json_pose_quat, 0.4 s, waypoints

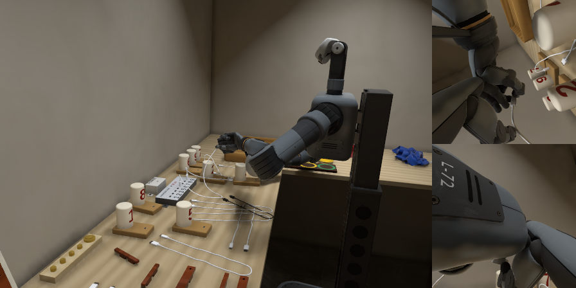R 548 -8 177, 82 39 -42, 56 -43 71, 0, tips 15 34 108, 25 54 109, 6 45 63, -14 43 57. L 532 30 204, 98 9 -18, -13 97 -21, 35, tips 17 -22 124, 26 -72 124, 6 -75 125, -13 -40 67. Base. Camera 49 1438 607, 32 -91 -26, -94 -34 3
{"right": {"position": [0.548, -0.008, 0.177], "rotation": [0.119, 0.660, 0.522, 0.527], "gripper": 0.000, "thumb": [0.015, 0.034, 0.108], "index": [0.025, 0.054, 0.109], "middle": [0.006, 0.045, 0.063], "ring": [-0.014, 0.043, 0.057]}, "left": {"position": [0.532, 0.030, 0.204], "rotation": [0.640, -0.116, 0.759, -0.038], "gripper": 0.035, "thumb": [0.017, -0.022, 0.124], "index": [0.026, -0.072, 0.124], "middle": [0.006, -0.075, 0.125], "ring": [-0.013, -0.040, 0.067]}, "base": [0.000, 0.000, 0.000]}

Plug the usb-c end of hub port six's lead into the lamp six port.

{"right": {"position": [0.545, -0.003, 0.184], "rotation": [0.123, 0.670, 0.527, 0.508], "thumb": [0.018, 0.044, 0.103], "index": [0.024, 0.045, 0.103], "middle": [0.006, 0.045, 0.064], "ring": [-0.013, 0.042, 0.057]}, "left": {"position": [0.536, 0.034, 0.200], "rotation": [0.568, -0.175, 0.796, -0.109], "gripper": 0.041, "thumb": [0.017, -0.021, 0.124], "index": [0.026, -0.074, 0.125], "middle": [0.006, -0.083, 0.125]}}
